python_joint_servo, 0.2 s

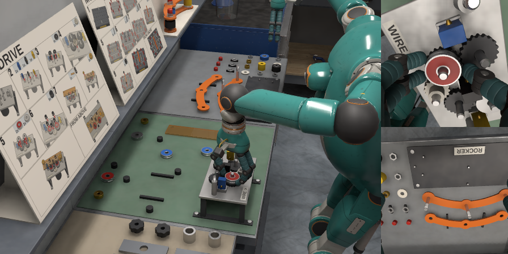R joints 81 92 -38 126 -63 105 150, 321 -296 253, 0 0 -100, -1 100 0, 126, tips 0 -75 146, 12 74 147, -12 74 147. L joints 46 103 -38 115 -78 81 7, 360 422 106, -1 -3 -100, 92 -38 1, 39, tips 0 28 145, 12 -27 146, -12 -28 147. Torso joints 473. Base. Camera 216 1522 919, 20 -83 -52, -97 -23 0
right.servo_j([1.419, 1.609, -0.657, 2.200, -1.104, 1.840, 2.615])
right.gripper.move(0.126)
right.move_thumb(0.000, -0.075, 0.146)
right.move_index(0.012, 0.074, 0.147)
right.move_middle(-0.012, 0.074, 0.147)
left.servo_j([0.802, 1.795, -0.657, 2.012, -1.359, 1.406, 0.124])
left.gripper.move(0.039)
left.move_thumb(0.000, 0.028, 0.145)
left.move_index(0.012, -0.027, 0.146)
left.move_middle(-0.012, -0.028, 0.147)
torso.move(0.473)
base.move(0.000, 0.000, 0.000)

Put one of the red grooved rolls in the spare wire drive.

right.servo_j([1.419, 1.610, -0.657, 2.201, -1.104, 1.839, 2.615])
left.servo_j([0.816, 1.804, -0.645, 2.010, -1.341, 1.427, 0.121])
left.move_index(0.012, -0.028, 0.146)
